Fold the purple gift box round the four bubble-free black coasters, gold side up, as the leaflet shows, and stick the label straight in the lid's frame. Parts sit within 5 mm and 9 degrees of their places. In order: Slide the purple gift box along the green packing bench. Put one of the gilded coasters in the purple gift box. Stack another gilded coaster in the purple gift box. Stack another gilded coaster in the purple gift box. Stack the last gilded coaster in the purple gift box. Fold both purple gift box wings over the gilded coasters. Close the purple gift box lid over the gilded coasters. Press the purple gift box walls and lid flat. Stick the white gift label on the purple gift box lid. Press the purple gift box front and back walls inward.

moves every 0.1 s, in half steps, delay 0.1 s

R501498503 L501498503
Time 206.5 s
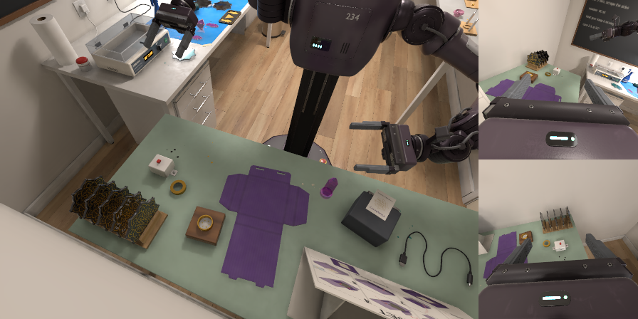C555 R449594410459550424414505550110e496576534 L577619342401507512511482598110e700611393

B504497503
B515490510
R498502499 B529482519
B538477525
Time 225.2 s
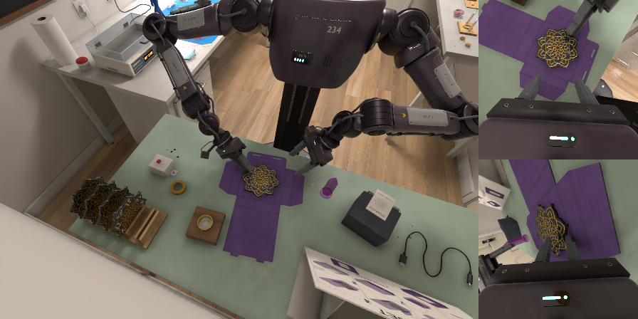C555 R513683363560567457446574539028e439601453 L551667360446584495491500600070e661622365

R503484499
R494468508
R493458510
R497456505
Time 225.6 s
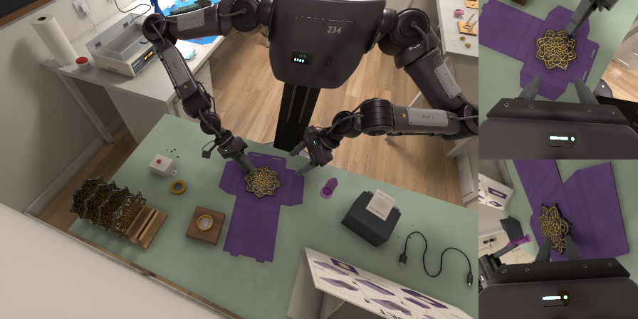C555 R514679363560567457446574539028e439600453 L551667359446584495491500600070e661622365

R499466502
R499478502
R501488503
hold
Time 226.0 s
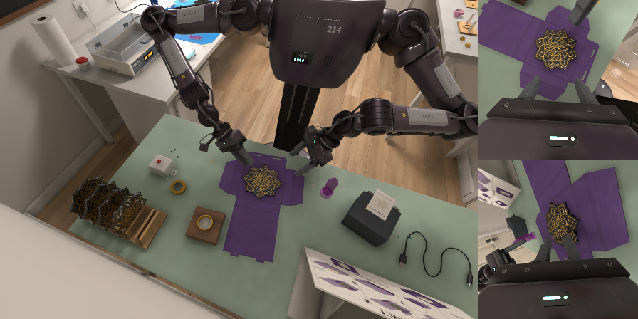C555 R513672363560567457446574539028e439596455 L551667360446584495491500600070e661622365

R502498501
hold
R499496502
R482484505500496504500
R461468508502494510500
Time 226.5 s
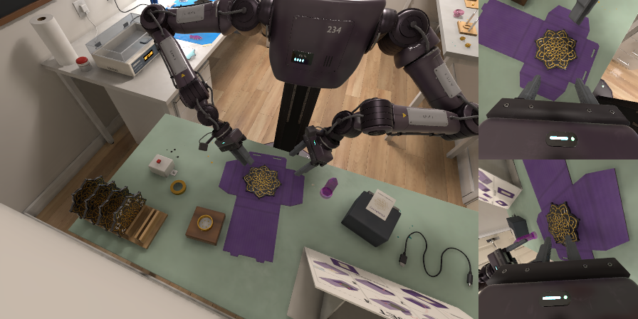C555 R513671364560567457445574539028e439596456 L551667360446584495491500600070e661622365

R439452511506492514500
R423444512507490519500
R413446509503492521500
R407452504502494523500
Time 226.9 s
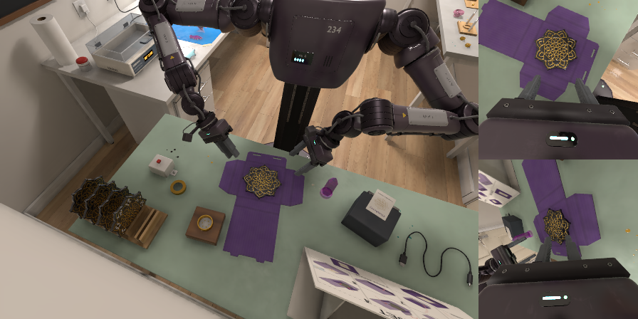C555 R498660365554575463434566537028e439588460 L551667360446584495491500600070e661622365

R402460497499498526500
R398466491495502529500
R394470489494504531500
R393470486494504531500
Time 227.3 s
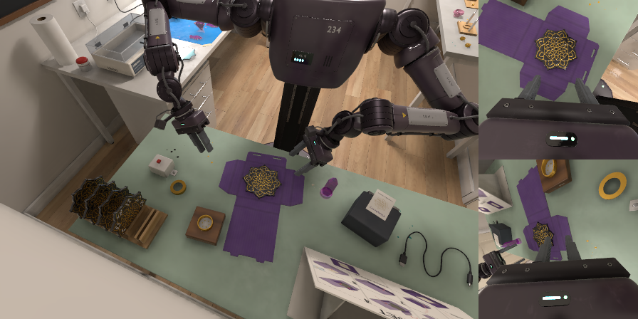C555 R475652364538584461422552536028e440583464 L551667360446584495491500600070e661622365

R395472487492504530500
R395470487492504530500
R394468489493504532500
R395470487494504531500
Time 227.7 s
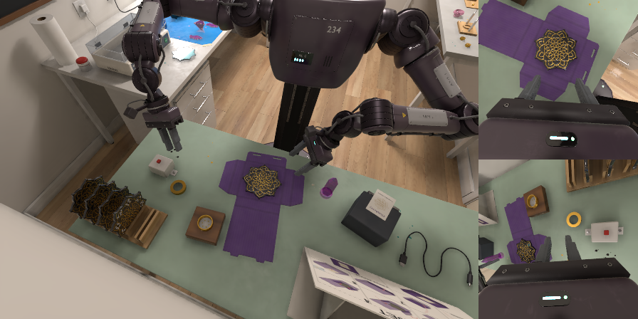C555 R451646360518588455414535536028e440581466 L551667360446584495491500600070e661622365

R400472483492504530500
R404478478492504530500
R415490465493504528500
R430504451494504526500
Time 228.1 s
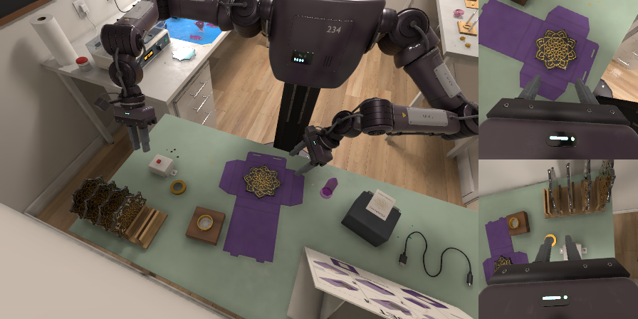C555 R429641356497587451409517537028e440582464 L551667360446584495491500600070e661622365

R450518438496504522500
R466528433496504518500e491538436
R478526440496502513500e497534445
R484518450497502512500e499530455
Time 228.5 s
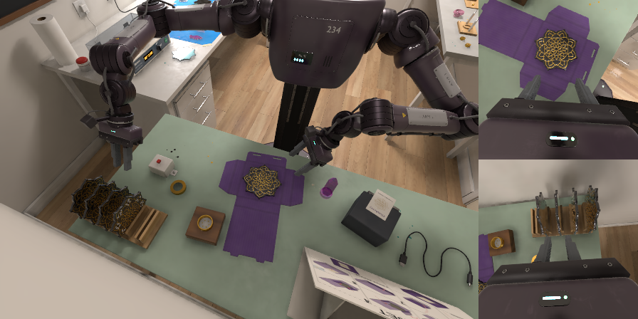C555 R418645342483584448408505538028e438591453 L551667359446584495491500600070e662622365

R491518467498502508500e500520467
R495506478497500507500
R500502491
R503500499
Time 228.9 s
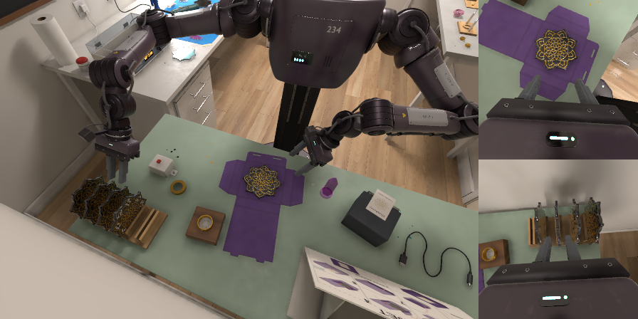C555 R415649335478582447408500539028e438595446 L551667360446584495491500600070e662622365

hold
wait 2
R498518490
R493540481
R493548479
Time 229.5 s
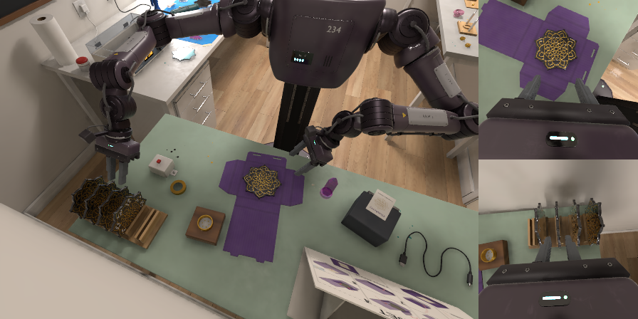C555 R415650334478582447408500539028e438596445 L551667360446584495491500600070e662622365

R494542480
R496532485
R497520492
R501508498
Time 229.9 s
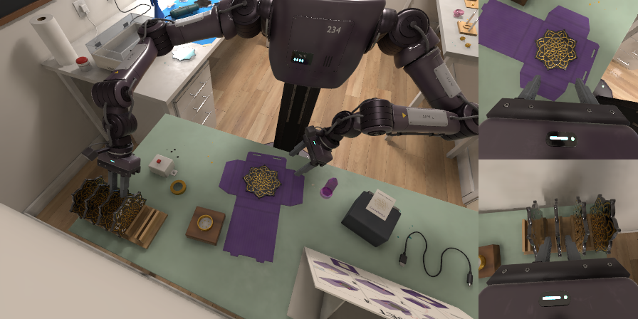C555 R413660329478582447408500539028e439600440 L551667359446584495491500600070e662622365

hold
hold
R502496501502500501472
hold
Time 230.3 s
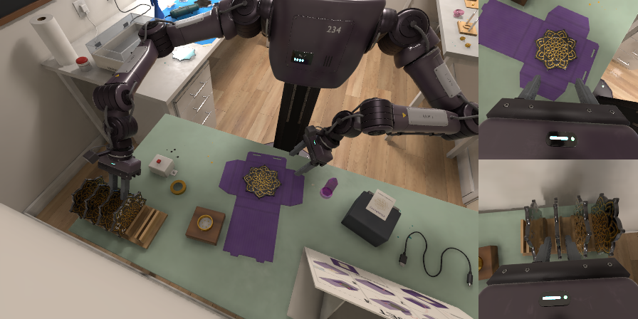C555 R413662329478582447408500539028e439600440 L551667360446584495491500600070e662622365

hold
hold
R502498501
hold
